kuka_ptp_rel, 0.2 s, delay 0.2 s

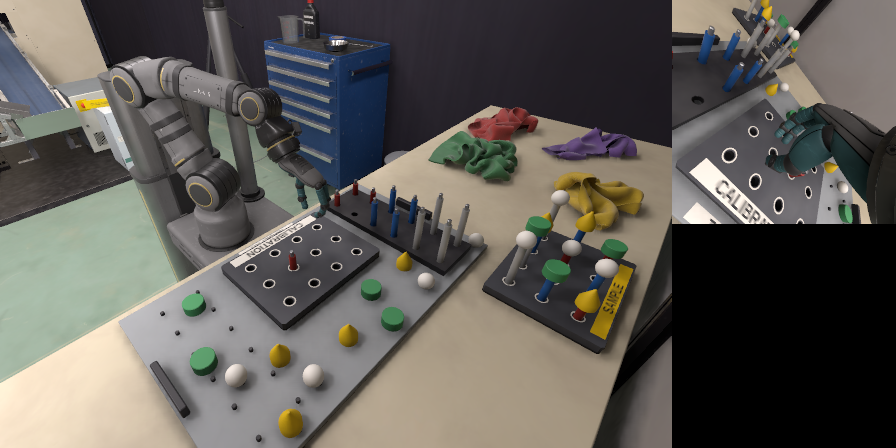R joints -26 -35 -7 133 -16 47 19, 350 72 109, 0 -1 -100, 99 11 0, 27, tips 12 20 104, 20 59 106, 5 59 105. Torso joints 431. Base. Camera 799 -297 514, -57 55 -61, 70 71 -1

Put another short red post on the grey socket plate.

PTP_REL {A1 -0.99, A2 1.96, A3 6.84, A4 -0.41, A5 0.52, A6 -0.55, A7 5.14}
GRIP(26.7)
